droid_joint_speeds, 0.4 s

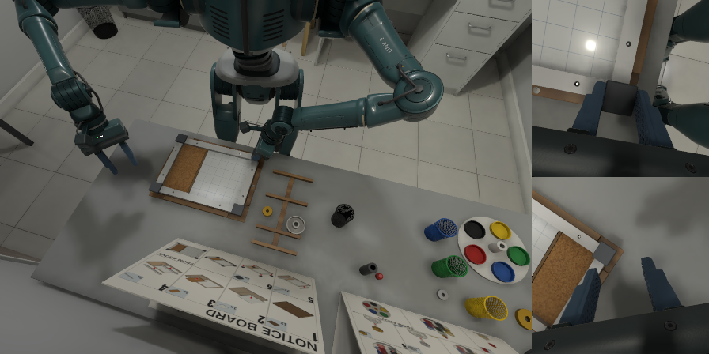R joints 79 84 -96 119 -100 51 2, 417 -327 151, 34 24 -91, 57 -82 0, 46. L joints 82 32 -120 123 -114 44 -4, 282 34 59, -8 -36 -93, -98 18 1, 33. Torso joints 434. Base. Camera 732 98 775, -45 -3 -89, -9 100 1

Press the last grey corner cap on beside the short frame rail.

[0.00, 0.00, 0.00, 0.00, 0.00, 0.00, 0.00, 0.59, -0.04, -0.02, -0.01, -0.04, -0.04, -0.01, 0.01, 1.00, 0.000, 0.000, 0.000, 0.000]
